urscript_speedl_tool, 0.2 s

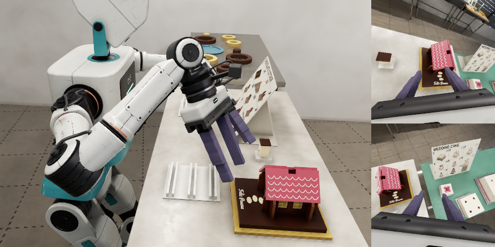R 110 416 583, 42 88 -22, -47 0 -88, 60. L 220 554 938, 57 71 -41, -2 -48 -88, 78. Base. Camera 736, 1 47 88, 100 -2 0

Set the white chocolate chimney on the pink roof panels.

speedl(in_tool([0.000, 0.000, 0.000, 0.00, 0.00, 0.00]), a=5) # right
rq_move(136) # right
speedl(in_tool([0.101, -0.191, -0.031, 0.53, -0.22, 0.35]), a=5) # left
rq_move(100) # left
set_base([0.000, 0.000, 0.00])
